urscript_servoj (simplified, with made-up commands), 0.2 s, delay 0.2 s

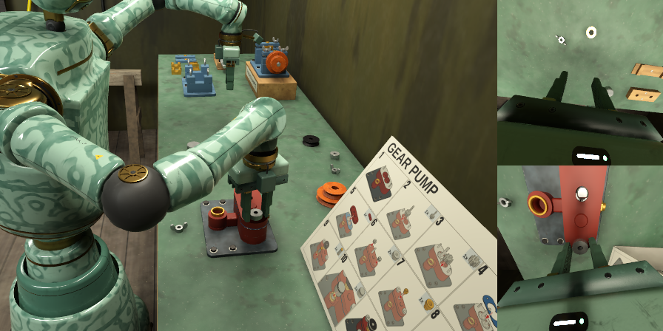R joints 93 45 -80 100 -134 117 83, 513 -227 80, 0 0 -100, 93 38 0, 33. L joints 139 60 -124 107 140 -103 75, 466 332 162, -1 0 -100, 4 -100 0, 46. Torso joints 272. Base. Camera 438 -941 607, 7 86 -50, 100 -5 4
right: servoj([1.6233, 0.7897, -1.4041, 1.7514, -2.3324, 2.0466, 1.4482])
right: rq_move(179)
left: servoj([2.4259, 1.0473, -2.1719, 1.8757, 2.4444, -1.7970, 1.3127])
left: rq_move(148)
set_torso([0.272])
set_base([0.000, 0.000, 0.0000])

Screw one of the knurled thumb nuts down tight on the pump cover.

right: servoj([1.7197, 0.8027, -1.5334, 1.7585, -2.2174, 1.9311, 0.6195])
set_base([0.000, 0.000, 0.0003])
